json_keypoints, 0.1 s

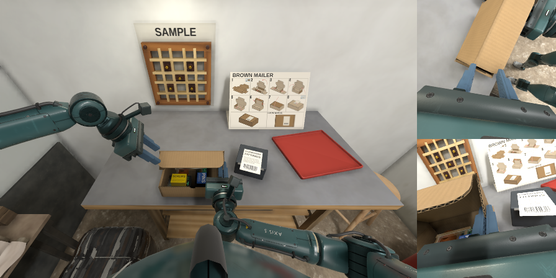R 476 -50 969, 100 -4 -9, -4 -100 -3, 2. L 452 163 1057, 19 -45 -88, -97 -23 -9, 43. Base. Head 0 42. Camera 113 0 1425, 74 0 -67, 0 -100 0
{"right": {"points": [356.5, -45.7, 980.6, 476.3, -39.0, 969.8, 475.4, -61.1, 969.2]}, "left": {"points": [429.4, 216.3, 1162.4, 421.5, 155.6, 1054.5, 482.1, 170.0, 1060.1]}, "base": [0.0, 0.0, 0.000], "head": [-0.001, 0.735]}

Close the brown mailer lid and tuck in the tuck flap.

{"right": {"points": [356.5, -45.3, 980.3, 476.2, -39.8, 968.6, 475.4, -59.8, 968.0]}, "left": {"points": [456.1, 156.6, 1172.7, 428.3, 109.9, 1060.1, 498.4, 118.2, 1061.5]}}
